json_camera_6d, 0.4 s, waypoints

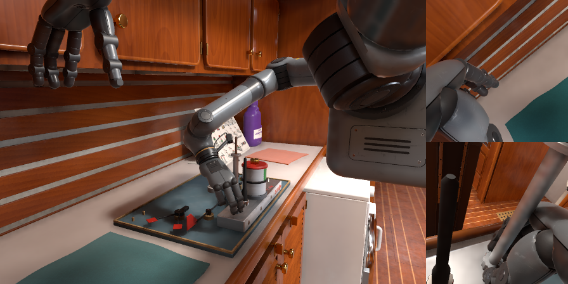R 57 170 810, 30 92 23, 27 15 -95, 19, tips 16 29 123, 25 66 125, 6 63 124, -13 40 59. L -182 -92 436, 0 98 20, 87 10 -49, 96, tips 17 13 122, 29 -106 123, 6 -107 125, -18 -107 121. Base. Camera 390, -1 -98 -20
{"right": {"position": [0.057, 0.170, 0.810], "rotation": [0.914, -0.352, 0.203, 0.270, 0.151, -0.951], "gripper": 0.019, "thumb": [0.016, 0.029, 0.123], "index": [0.025, 0.066, 0.125], "middle": [0.006, 0.063, 0.124], "ring": [-0.013, 0.040, 0.059]}, "left": {"position": [-0.182, -0.092, 0.436], "rotation": [0.501, -0.176, 0.847, 0.865, 0.098, -0.492], "gripper": 0.096, "thumb": [0.017, 0.013, 0.122], "index": [0.029, -0.106, 0.123], "middle": [0.006, -0.107, 0.125], "ring": [-0.018, -0.107, 0.121]}, "base": [0.000, 0.000, 0.000]}

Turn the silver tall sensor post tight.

{"right": {"position": [0.059, 0.170, 0.813], "rotation": [0.918, -0.242, -0.315, -0.287, 0.146, -0.947], "gripper": 0.021, "thumb": [0.015, 0.028, 0.124], "index": [0.025, 0.067, 0.125], "middle": [0.006, 0.065, 0.124], "ring": [-0.013, 0.040, 0.060]}, "left": {"position": [-0.182, -0.093, 0.436], "rotation": [0.501, -0.175, 0.847, 0.865, 0.098, -0.492], "gripper": 0.096, "thumb": [0.017, 0.013, 0.122], "index": [0.029, -0.106, 0.123], "middle": [0.006, -0.107, 0.125], "ring": [-0.018, -0.107, 0.121]}, "base": [0.000, 0.000, -0.001]}
